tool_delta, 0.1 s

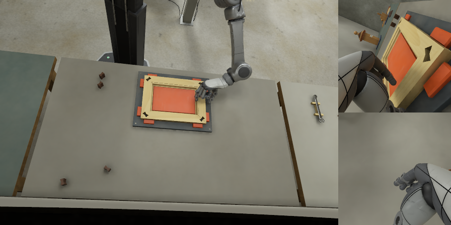R -508 398 481, 54 -17 -82, -84 -2 -55, 104, tips 9 -10 133, 25 112 135, 7 113 135, -11 113 131. L 300 915 476, -19 85 -48, 98 20 -3, 32, tips 13 -16 134, 16 -82 135, 6 -47 79, -11 -43 71. Base. Camera 955, 13 91 39, 99 -14 0

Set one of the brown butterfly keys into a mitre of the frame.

R500500500500500500500i500500500m500500500r500500500 L477479484497498497494t501493500i500504500m501500501r500500501 B500500500
